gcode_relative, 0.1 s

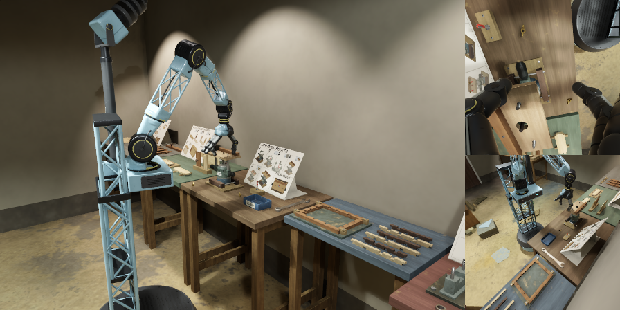R 574 228 1106, -3 -2 -100, -100 4 3, 98, tips 0 -62 176, 30 125 157, 0 59 178, -30 125 157. Base. Camera -163 -1633 1564, 38 89 -23, 92 -39 -1

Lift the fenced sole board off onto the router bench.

G91 G1 X4.0 Y23.3 Z4.0 A0.3 B-0.3 C2.7 S118.3
M100 (thumb) 0.0 -3.3 0.1
M100 (middle) 0.0 3.3 0.1
